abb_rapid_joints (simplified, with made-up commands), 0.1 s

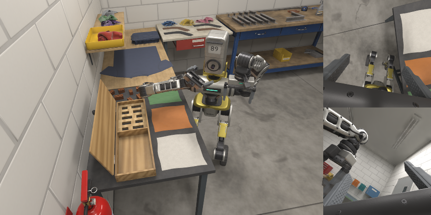R joints 97 46 -65 132 -13 -45 48, 395 -42 1254, 55 54 64, 1 -77 64, 110. L joints 150 5 -139 42 -25 115 -155, 444 139 1168, 0 0 -100, 0 -100 0, 110. Torso joints 233. Base. Camera 1338 53 1793, -74 -26 -62, -29 96 -5
T_ROB_R: MoveAbsJ [97.1,46.1,-64.6,131.8,-12.9,-45.1,47.7], v10, fine, tool0;
T_ROB_R: g_MoveTo 110.0;
T_ROB_L: MoveAbsJ [150.4,5.3,-138.6,42.4,-25.3,115.0,-155.3], v10, fine, tool0;
T_ROB_L: g_MoveTo 110.0;
Set_torso [232.6];
Set_base [0.0,0.0,0.0];

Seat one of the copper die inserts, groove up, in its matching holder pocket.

T_ROB_R: MoveAbsJ [95.7,40.0,-60.7,130.3,-29.9,-54.1,50.4], v400, fine, tool0;
T_ROB_L: MoveAbsJ [150.5,5.4,-138.5,42.6,-25.3,115.0,-155.3], v10, fine, tool0;
